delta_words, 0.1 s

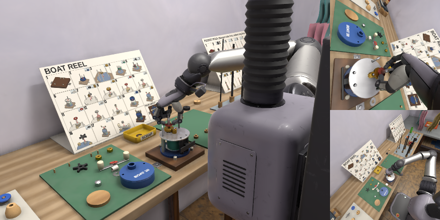R -7 340 781, 0 100 0, -100 0 7, 10, tips 15 23 91, 15 54 92, 6 37 57, -9 35 50. Base. Camera 429, -2 35 94, 100 5 0

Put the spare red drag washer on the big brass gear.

R down 7 close 3t500501499i500497499m500500500r500500500 B500500500
